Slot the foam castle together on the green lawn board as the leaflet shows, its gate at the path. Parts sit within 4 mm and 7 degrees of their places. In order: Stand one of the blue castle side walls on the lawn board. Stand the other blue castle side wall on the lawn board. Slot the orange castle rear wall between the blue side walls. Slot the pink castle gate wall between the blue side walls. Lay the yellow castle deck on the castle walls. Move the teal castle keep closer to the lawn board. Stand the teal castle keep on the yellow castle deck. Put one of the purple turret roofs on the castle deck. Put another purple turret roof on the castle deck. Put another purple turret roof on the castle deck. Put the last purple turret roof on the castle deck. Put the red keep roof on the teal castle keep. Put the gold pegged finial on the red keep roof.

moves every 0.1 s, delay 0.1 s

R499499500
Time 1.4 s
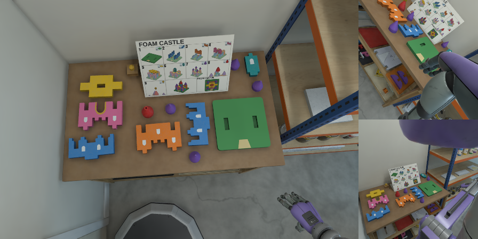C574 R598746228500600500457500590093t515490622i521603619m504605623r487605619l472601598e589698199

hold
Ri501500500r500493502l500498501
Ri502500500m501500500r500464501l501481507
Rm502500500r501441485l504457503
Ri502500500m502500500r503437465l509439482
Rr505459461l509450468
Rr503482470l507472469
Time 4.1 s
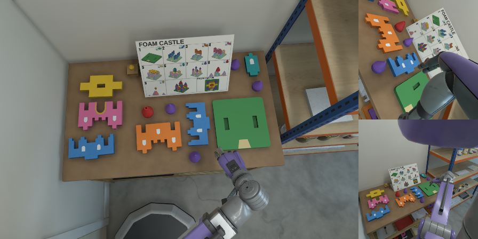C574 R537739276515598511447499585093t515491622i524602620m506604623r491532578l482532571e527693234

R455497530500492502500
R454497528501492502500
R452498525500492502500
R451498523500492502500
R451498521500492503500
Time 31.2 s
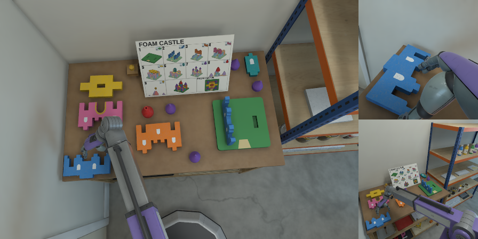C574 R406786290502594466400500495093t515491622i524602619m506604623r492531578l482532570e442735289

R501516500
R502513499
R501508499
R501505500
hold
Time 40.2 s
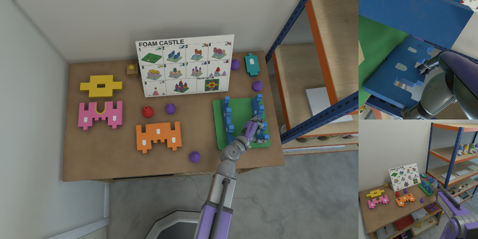C574 R590770312593537506494499600075t515502622i524597621m506587623r492528565l483531557e538741259

R497504500500500497500
R499503500
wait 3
Rt500506500i500496501m500499500
R500499499t501500500i501500500m500499500r500499500
Rt500499500i500501500m500501500r500499500
Rr500501500
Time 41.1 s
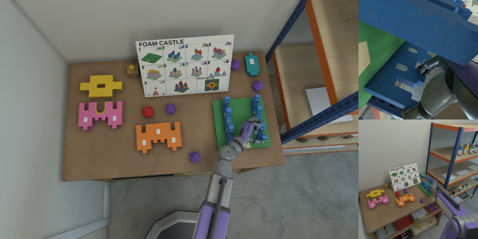C574 R589771312594534506494499600077t514501622i523598621m506588623r492527565l483531557e537743259

R500498500t500499500i500501500m500502500r500501500
Rt500499500m500502500
Rt500495500i500504499m500506500
Rt500491500i500506498m500512500r499501504l500500506
Rt501491500m500514500r499501506l499500505
Rt501495500i500502499r499501505l499501510
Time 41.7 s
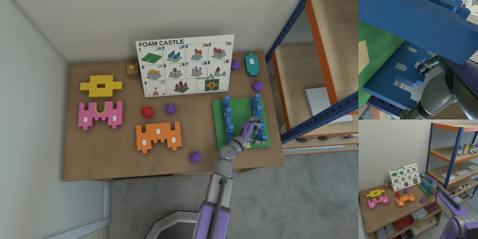C574 R589771312594534506494499600091t514494622i523603619m506596623r492529568l483531560e537743259

Rr500501503
Rr500501503l500501505
Rr500501503
Ri500499501r499501503l500501502
Rr499501503l500501502
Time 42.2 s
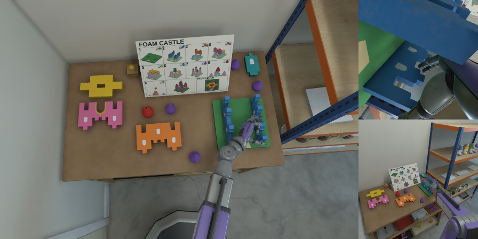C574 R589771312594534506494499600093t515491622i524604619m506604623r492531575l482532568e537743259

Rl500501502
Rr500500502
R500498499l501500501
R500489499l501500501
R499480499500499500500
R493476499499496501500l500500501
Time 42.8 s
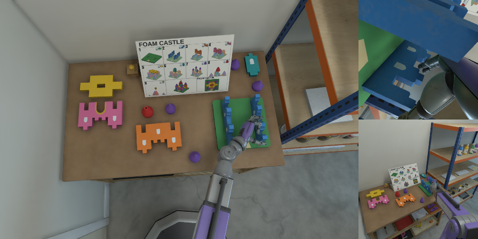C574 R589768312594535506494499600093t515491622i523603619m506604623r491531578l482532570e537739259

R486477498497493502500
R475483499496489504500
R465491501495485505500
R459496505494484505500
R456498508494484505500
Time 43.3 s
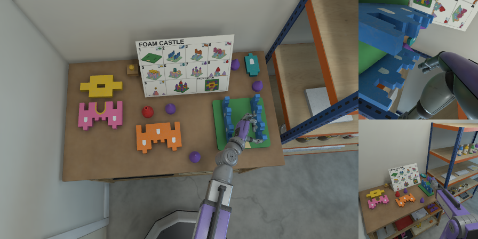C574 R576760313589541521475505597093t515491622i523603619m506604623r491531579l482532570e531729253

R455500509494484505500
R452502508494483506500
R451503506494483506500
R450503503494483506500
R449503500494484506500
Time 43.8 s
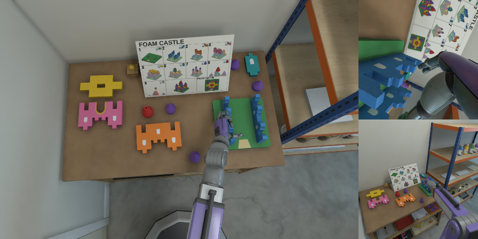C574 R550761318575552540447512584093t515491622i523603619m506604623r491531579l482532570e522724252

R448504498494484506500
R449505497494484505500
R450505496494485505500
R449505495494485506500
R449505495494485506500
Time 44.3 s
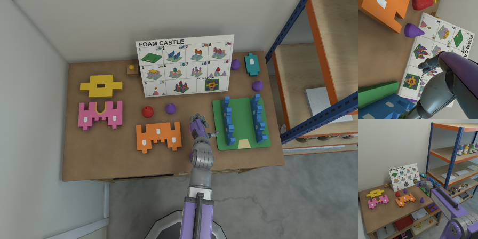C574 R522763317557563553425514564093t515491622i523602619m506604623r491531579l482532570e511721250

R450505494494485506500
R450506494493484505500
R450506493493484505500
R451507492494485506500
R451507490494485506500
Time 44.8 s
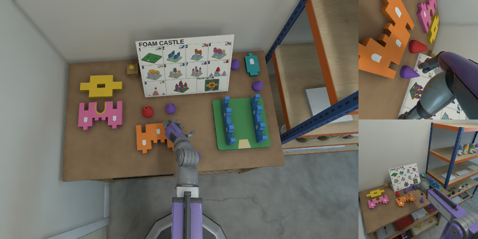C574 R494766315535573559409512539093t515491622i523602619m506604623r491531579l482532570e501721253

R452508488493484506500
R452509485493484506500
R454510483493484506500
R459511479494484505500
R465512477494485505500
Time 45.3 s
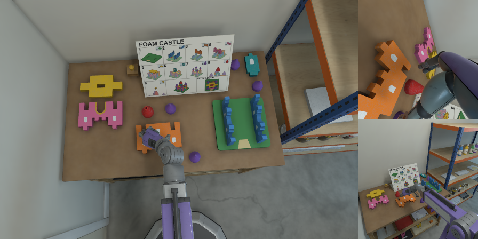C574 R467771308511582557401506510093t515491622i523602619m506604623r491531579l482532570e491723254

R474516479494487505500
R484519484495490504500
R492513490497494502500
hold
hold
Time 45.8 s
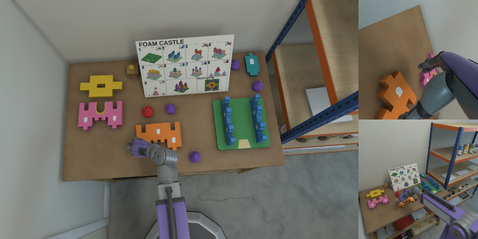C574 R456779299496586552400500492093t515491622i523602619m506604623r491531579l482532570e488728254

hold
hold
hold
R501500500
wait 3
R501504500t500503500i500497501m500497500
R501509499t500504500i500496502m500496500
